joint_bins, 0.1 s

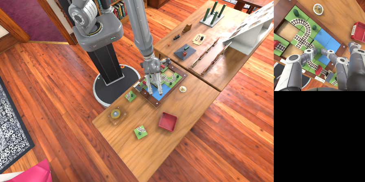R joints -45 31 -18 132 -37 -6 111, 502 215 63, 37 11 -92, 74 -63 23, 9, tips 0 -19 175, 30 100 174, 0 14 177, -30 95 176. Torso joints 756. Base. Camera 835 -41 753, -43 14 -89, 47 88 -9

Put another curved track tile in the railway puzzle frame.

128 128 128 128 128 128 128 0 128 128 128 128 128 128 128 128 128 128 128 128 128 128 128 128
